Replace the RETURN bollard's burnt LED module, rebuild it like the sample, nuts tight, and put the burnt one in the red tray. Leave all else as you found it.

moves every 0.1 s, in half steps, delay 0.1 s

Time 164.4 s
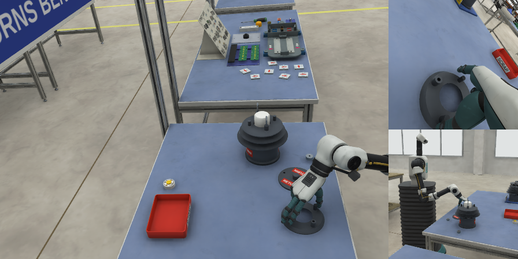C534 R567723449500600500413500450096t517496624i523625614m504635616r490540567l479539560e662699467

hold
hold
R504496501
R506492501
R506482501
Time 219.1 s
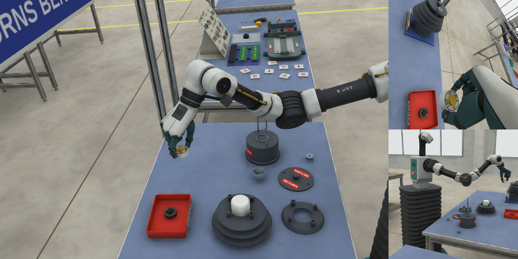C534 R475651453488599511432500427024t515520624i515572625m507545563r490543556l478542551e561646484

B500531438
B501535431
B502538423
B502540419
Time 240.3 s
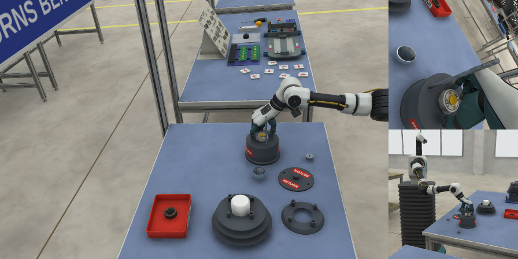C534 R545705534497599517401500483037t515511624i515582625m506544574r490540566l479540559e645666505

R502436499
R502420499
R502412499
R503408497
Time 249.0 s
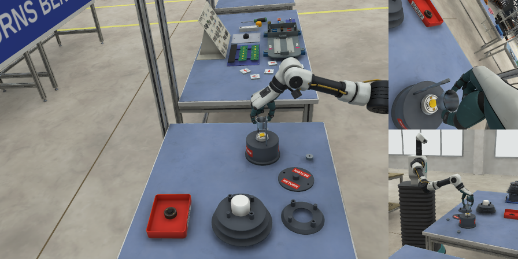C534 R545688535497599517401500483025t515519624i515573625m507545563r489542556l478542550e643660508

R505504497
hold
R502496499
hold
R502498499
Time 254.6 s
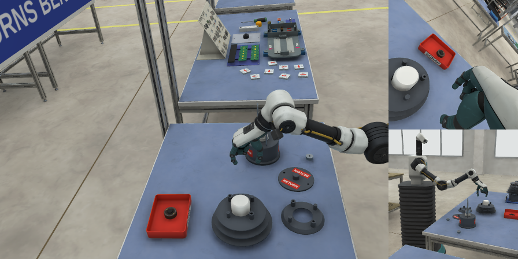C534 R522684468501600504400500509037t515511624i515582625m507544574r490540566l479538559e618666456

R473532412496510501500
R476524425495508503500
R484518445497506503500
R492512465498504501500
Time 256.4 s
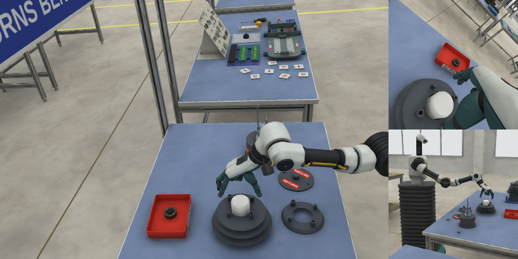C534 R514693446500600500402500518096t515488623i524606624m506603625r490540566l479538559e616663440

hold
R502498499t500510501i500495501m500494500
R502516499t499515501i500488501m500488500
R502536499500498500500t499508501i500487501m500488500
R504548499t500505500i500496500m500495500
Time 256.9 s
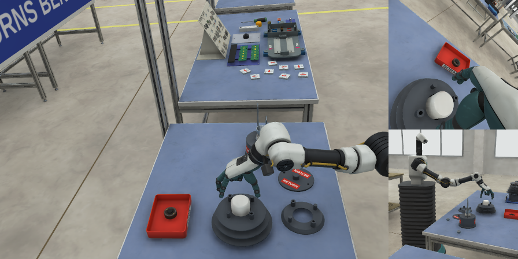C534 R514693446500600500402500518088t515497624i524599626m506600625r490540566l479538559e616663440

R502546499t500502500i500496500m500495500
R502534499t500505500i499500500m500499500l500501500
R502524499t500502500i500497500m500497500
R502510499t500505500i500499500
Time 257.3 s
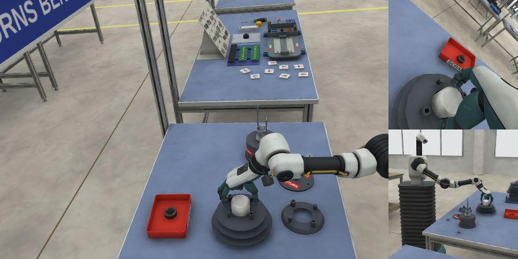C534 R514703446500600500401501517075t515502624i524592626m506593625r490540566l479539559e617665441

Rt500499500
Rt500499500
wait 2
Rt500505500i500496500m500495500
hold
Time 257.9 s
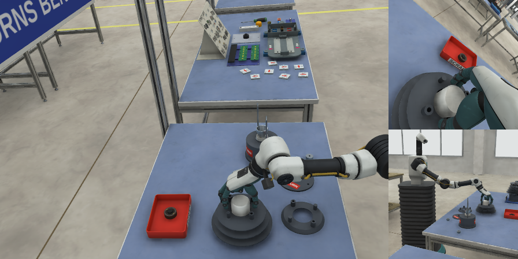C534 R514705446500600500401500517073t515503624i524591626m506591625r490540566l478539559e617666441

Rt500505500m500495500
Rt500504500i500496500m500495500
Rt500504500m500495500
Rt500504500i500496500m500495500
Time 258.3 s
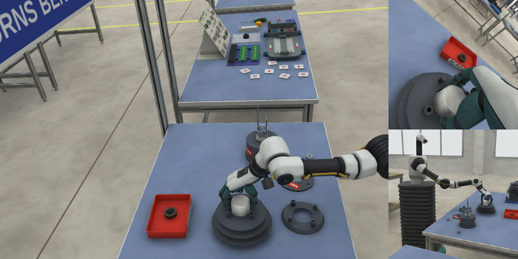C534 R514705446500600500401500517062t515509624i524587626m506585625r490540566l478539559e617665441

Rt500504500i500496500m500495500
Rt500499500i500496500m500495500
Ri500496500m501500500
Ri500495500
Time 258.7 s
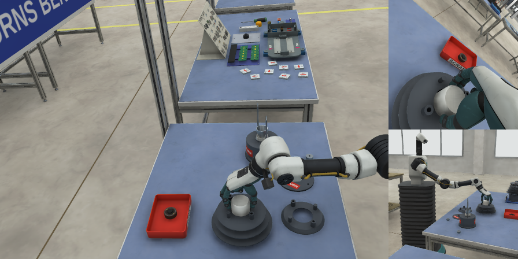C534 R514705446500600500401500517056t515510624i524580626m507581626r490540566l478539559e617665441

R504496499i500495500m500501500
Rt500505500i500498499m499496499
Rt501516499i499494499m499491498r500500498l501500498
Rt501525496i499489498m500487497r500500497
Rt501526495i499487498m500487497l501500497
Rt501526495i499485498m500485497r500500497
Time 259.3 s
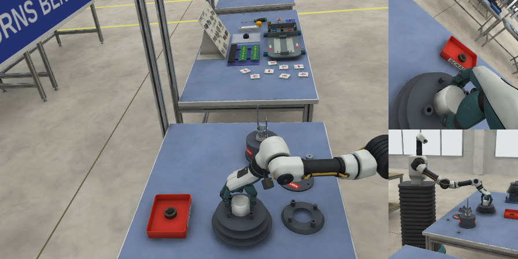C534 R514705446500600500401500517052t515513624i524580625m506580625r490540564l479539558e618666441

Rr500500497l501500498
Rl500500498
Rr500500497l500500498
R502494499
R502488499r500501497l500501498
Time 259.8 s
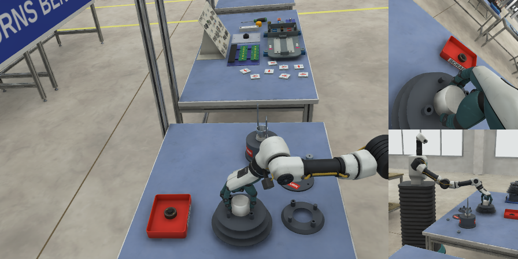C534 R514705446500600500401500517051t516513624i524579625m506580625r490540560l479539554e618666441

R502482499
R502472499
R502464499r500501498l500501499
R502456499
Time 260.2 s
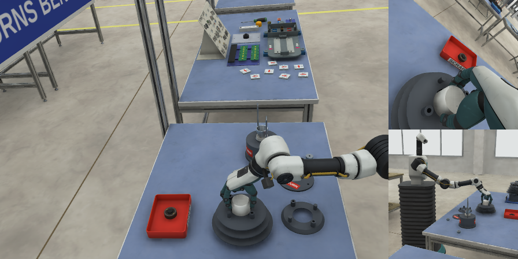C534 R514704446501600500401501517051t515513625i524578625m506579626r490541558l478540552e617666441

R502454499
R502464499r500502499l500501499
R502478499
hold
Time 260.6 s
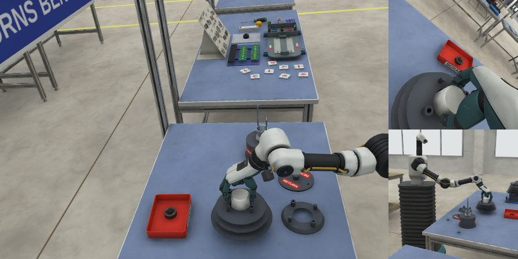C534 R514697446500600499401500517051t515513625i524578625m506579626r490542556l478541551e617664441

hold
hold
R504468501502502500500
R505442503502504500500
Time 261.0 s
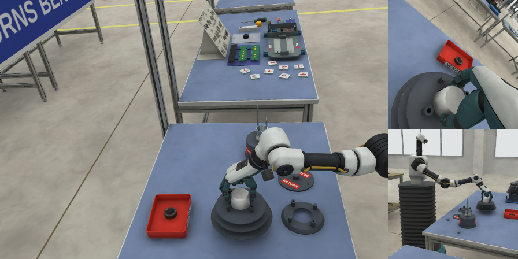C534 R514697446500600500401500517051t515513625i524578625m506579626r490543556l478542551e617664441

R507412512500508502500
R513400524500510500500
R517394541500512500500
R522394554500512500500
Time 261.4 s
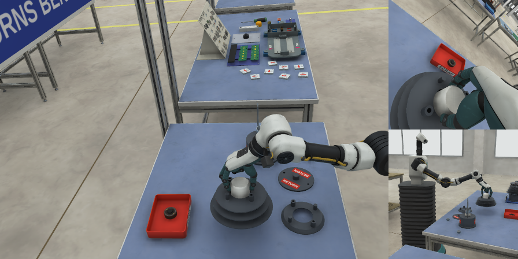C534 R515685448500600500402500522051t515513625i524578625m506579626r490543556l478542551e615662441

R527400568500512500500
R530406575500512500500
R531414579500512500500
R534420584500512500500
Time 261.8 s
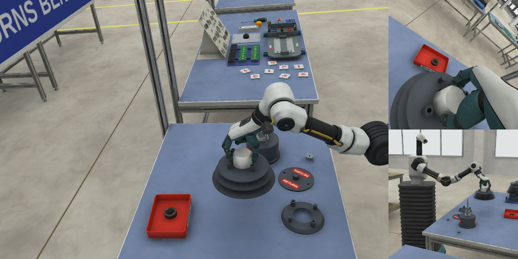C534 R520665463500600500405500530051t515513625i524578625m506579626r490543556l478542551e612656450

R534424590500514498500
R536430593500514498500
R535436595500512500500
R537438597502512500500
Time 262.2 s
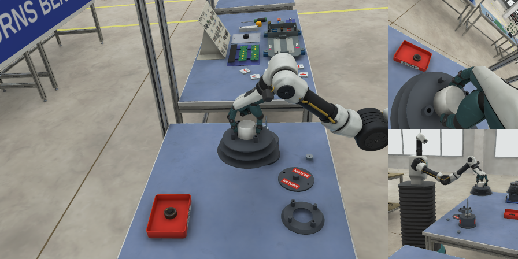C534 R525653479500600500407501538051t515513625i524578625m506579626r490543556l478542551e611652459

R538442599502512500500
R540448600500512500500
R540452602500512500500
R541456604500514500500
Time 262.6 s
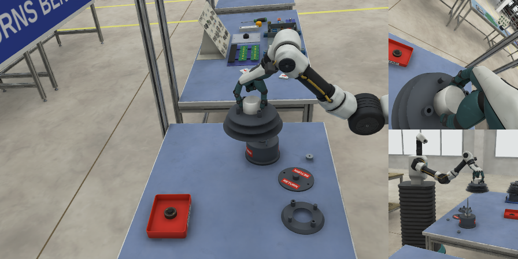C534 R532644498500600500411500545051t515513625i524578625m506579626r490543556l478542551e611648472

R541464604502514500500
R541474606502514500500
R540492602500512500500
R537510595500512500500
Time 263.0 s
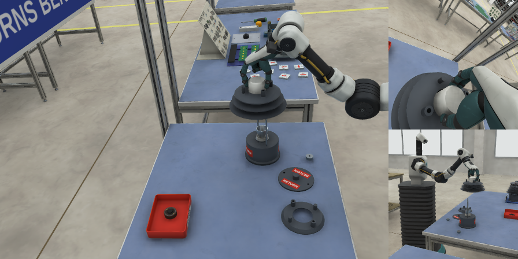C534 R539638519500600500415500553051t515513625i524578625m506579626r490543556l478542551e615643485

R528532566500510500500
R518546539502508500500
R509542512
R505528503
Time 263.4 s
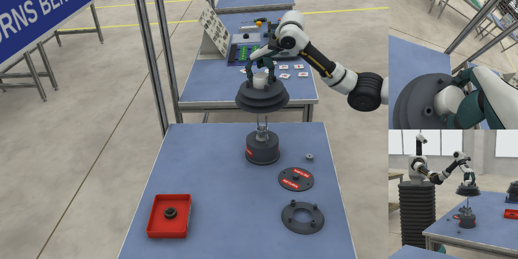C534 R545646535500600500419500559051t515513625i524578625m506579626r490543556l478542551e623647496

R505508497
hold
hold
hold
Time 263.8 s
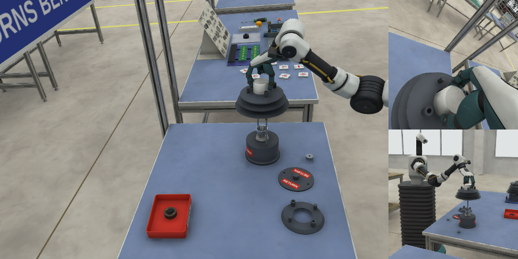C534 R545650535500600500420500559051t515513625i524578625m506579626r490543556l478542551e625649497

hold
hold
R503492497
R505492495
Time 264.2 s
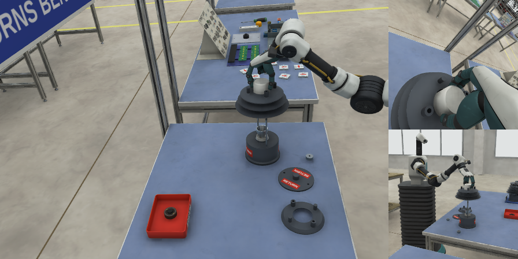C534 R545650535500600500420500559051t515513625i524578625m506579626r490543556l478542551e625649497

Rt503527495
hold
hold
R502500499
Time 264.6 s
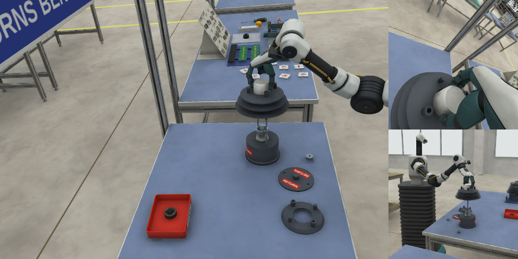C534 R545650535500600500420500559051t516513625i524578625m506579626r490543556l478542551e625649497

R502508499500502500500
R502510499
R503504497
hold
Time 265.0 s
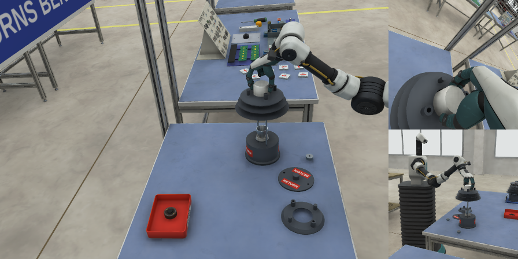C534 R545652535501600500420500560051t516513625i524578625m506579626r490543556l478542551e626650497

hold
hold
R504506499
R504522499
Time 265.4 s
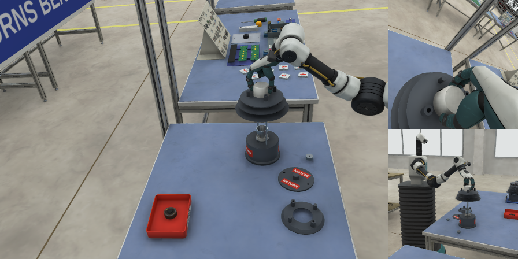C534 R545653535500600500420500560051t516513625i524578625m506579626r490543556l478542551e626651497

R505526497
R505516497
hold
R505496497t501527495m500486496
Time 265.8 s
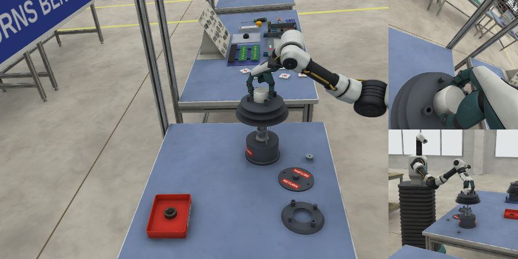C534 R545659535501600500420500560051t516513625i524578625m506579626r490543556l478542551e629654499

hold
hold
R502506499
R502520499
R503526497
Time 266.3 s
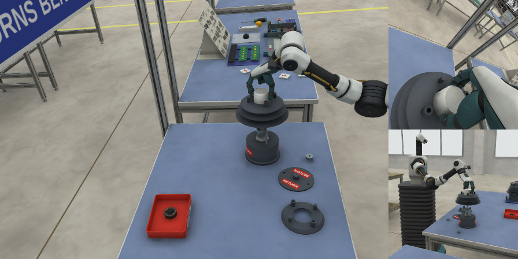C534 R545661535500600500420500560051t516513625i524578625m507579626r490543556l478542551e629654499

R505514497
R505502497
R504494499
hold
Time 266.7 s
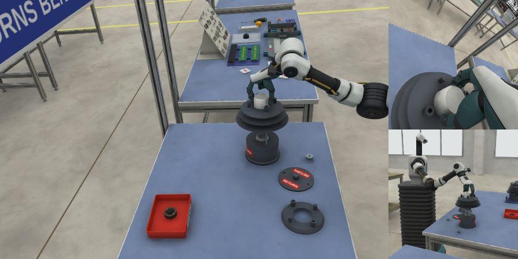C534 R545665535500600500420500560051t515513625i524578625m507579626r490543556l478542551e631657499

hold
R502506499
R502520499
R505526497
R505516497
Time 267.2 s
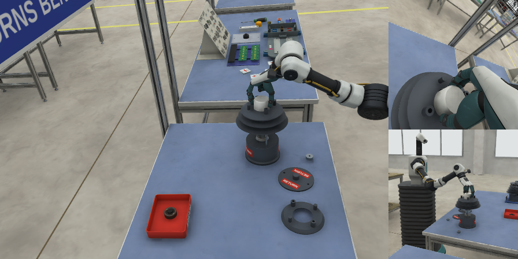C534 R545668535501600500420500560051t515513625i524578625m507579626r490543556l478542551e632658500

R504502499
hold
hold
R505510497
R505528497
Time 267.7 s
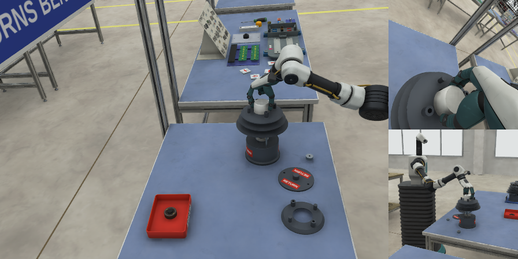C534 R545671535500600500420500560051t516513625i524578625m507579626r490543556l478542551e633659500

R504544499
R502542499
R502540499
R503532497
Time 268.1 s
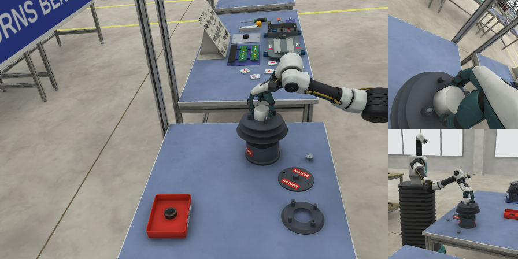C534 R545679535501600500420500560051t516513625i524578625m507579626r490543556l478542551e636662500

R505522497
R505510497
R504510499
hold
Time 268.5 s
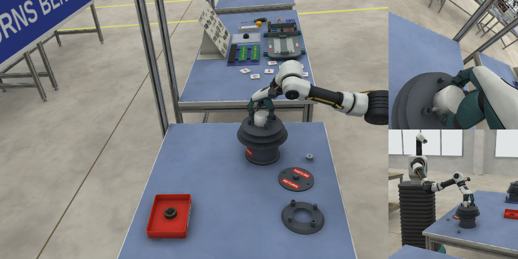C534 R545684534499600501420499560051t516513625i524578625m507579625r490543556l478542551e638664500

hold
hold
R506500499
R506492499
R506486501
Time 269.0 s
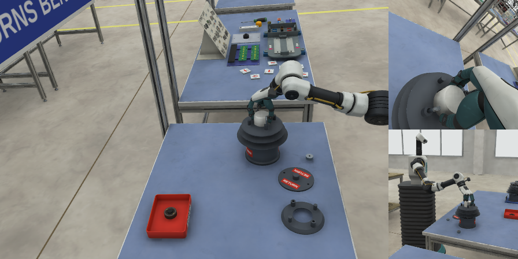C534 R545684534500600500420500560051t516512625i524578625m507579625r490543556l478542551e637664500

R506482499
hold
hold
hold
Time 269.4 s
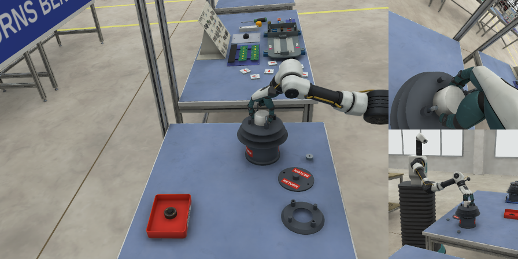C534 R545683535501600500420501560051t516512625i524578625m507579626r490543556l478542551e638664500

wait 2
Rt500527495
hold
R502490499500500498500
R500492498503500497500
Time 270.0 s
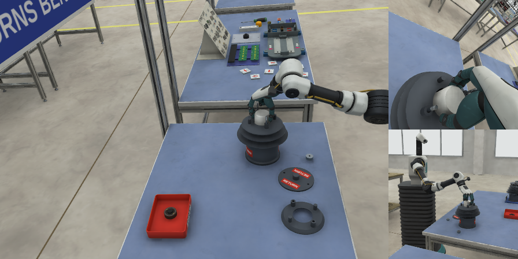C534 R545683535500600500420500560051t516512625i524578625m507579626r490543556l478542551e637664500

R501496496
R503500497
R504502499
R504500499
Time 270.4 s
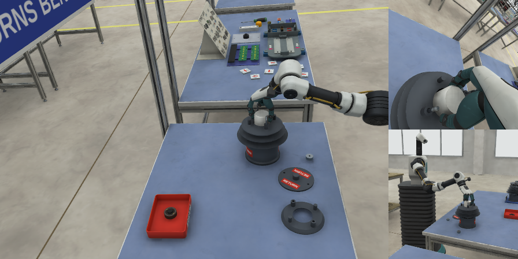C534 R545684535502600501420501560051t516512625i524578625m507579626r490543556l478542551e636664499

hold
hold
hold
R504494499
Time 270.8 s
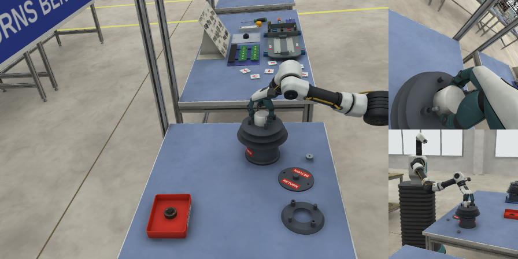C534 R545684534502600501420501560051t516512625i524578625m507579625r490543556l478542551e636664499

R504490499
R502486499500500498500
R502486499503500497500
R503486497
hold
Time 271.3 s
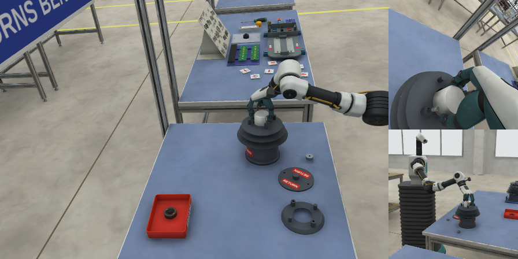C534 R545683535504600502420502560051t516512625i524578625m507579626r490543556l478542551e635664498

R503486497500498500500
hold
hold
hold
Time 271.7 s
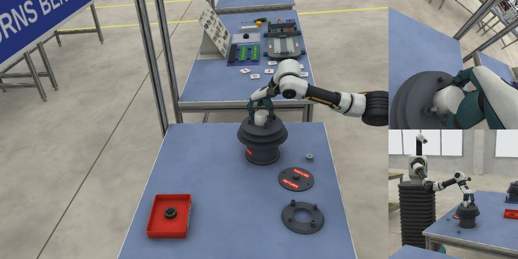C534 R545683535504600502420502560051t516513625i524578625m507579626r490543556l478542551e635664498

R505490497502500499500
R505490497504502499500
R503492497507502497500
hold
R502492499504500499500
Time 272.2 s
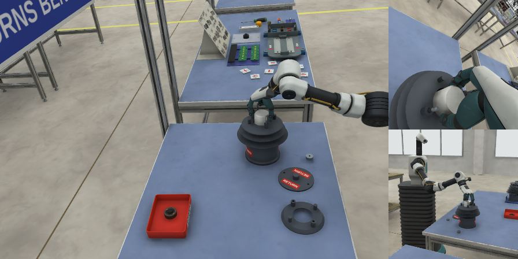C534 R545683535505600505420501561051t516512625i524578625m507579626r490543556l478542551e634664497

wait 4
R504490499
hold
hold
R504494499
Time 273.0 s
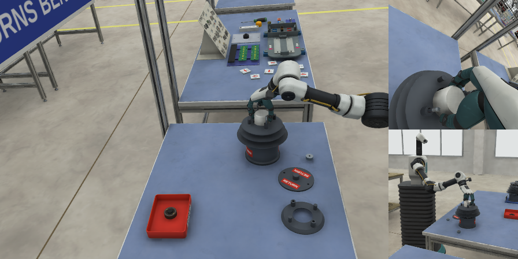C534 R545683535505600506420501561051t516512625i524578625m507579626r490543556l478542551e634664497

R504496499
R504500499
R504498499
R504498499
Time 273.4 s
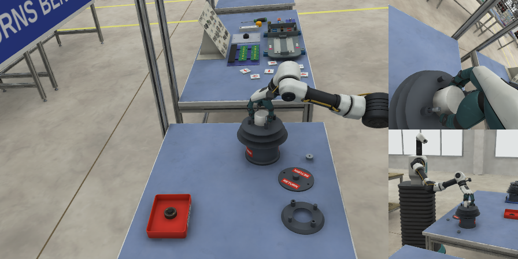C534 R545684535505600506420500561051t516512625i524578625m507579626r490543556l478542551e635664497

hold
hold
R504498499500496498500
R504498499500492498500
R504498499500490498500t499527494i498487498
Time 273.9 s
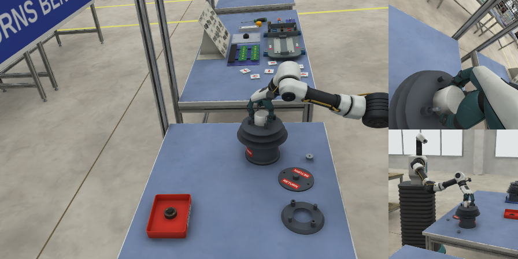C534 R545684535505600506419501559051t516512625i524578625m507579626r490543556l478542551e635664497

R504498499500490500500
R502492499500490500500
R505490497500490500500
R505490497502488500500
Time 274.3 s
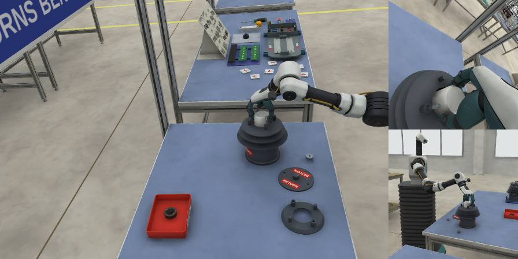C534 R545684535505600506416501554051t516513624i524578625m507579626r490543556l478542551e636664498

R505490497502488500500
hold
hold
hold
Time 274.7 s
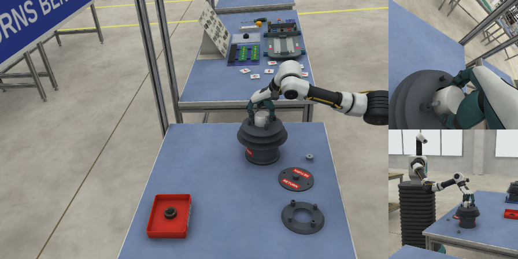C534 R545684535505600507413501549051t516513624i524578625m507579626r490543556l478542551e637664500

hold
R504494499498500501500
R504496499495500503500
R504498499493500504500
R505500497493500504500
